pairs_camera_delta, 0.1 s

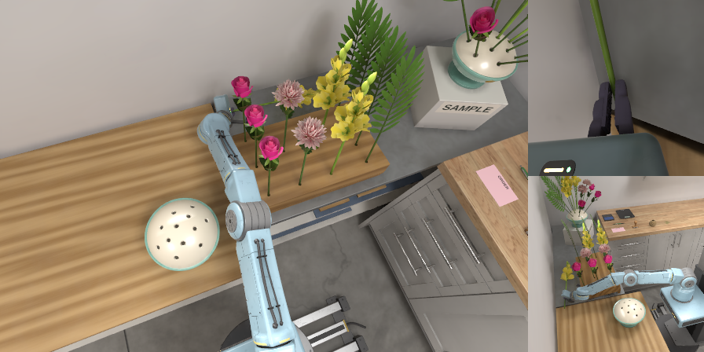R -117 -229 1144, 21 -44 87, 19 89 41, 6. Base. Camera 1793, 7 -39 -92

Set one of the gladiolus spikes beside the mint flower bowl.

position x=-16 y=+2 z=-13 rotation rx=+0.0 ry=+0.1 rz=+0.0 grip=-6
